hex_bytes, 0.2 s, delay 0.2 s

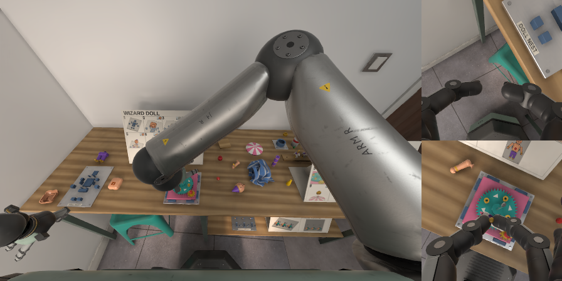R -143 500 290, -16 86 49, 89 -10 45, 0, tips 0 -10 144, 23 84 142, 0 7 146, -23 85 142. L -595 605 141, -36 89 26, 58 -1 82, 20, tips 0 20 129, 23 -103 129, 0 -18 130, -23 -103 129. Base. Head 0 46. Camera 677, 0 72 69, 100 0 0

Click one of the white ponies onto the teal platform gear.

800800800800800800FFF800800800800800800800800800800800800800800800800800800D62800800800800800800800800800800800800800800800800800
